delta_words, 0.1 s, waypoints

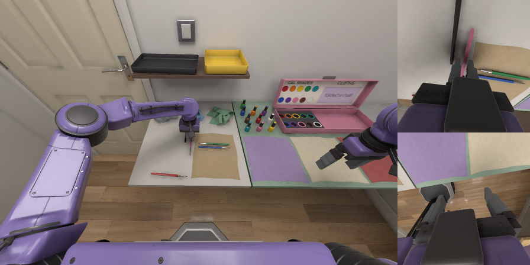R 469 414 208, 0 100 0, 100 0 0, 94. L -44 561 434, 0 100 0, 100 0 -2, 17. Base. Head 0 50. Camera 589, 0 77 64, 100 0 0

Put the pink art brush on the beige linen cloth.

R right 0 L down 14 cw 1 B500500500 E498500
